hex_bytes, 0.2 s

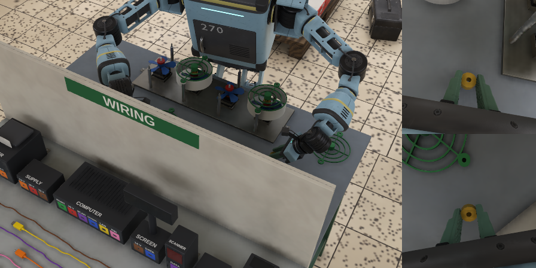R -264 1379 1315, 0 100 0, 39 0 -92, 25. L 289 1412 1233, -58 74 34, 50 0 86, 25. Base. Camera 1445, 1 73 69, 100 -1 0

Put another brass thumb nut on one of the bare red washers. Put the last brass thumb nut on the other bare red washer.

800800800800800800D8E7F07FF7FB80A93C808DD1800800800
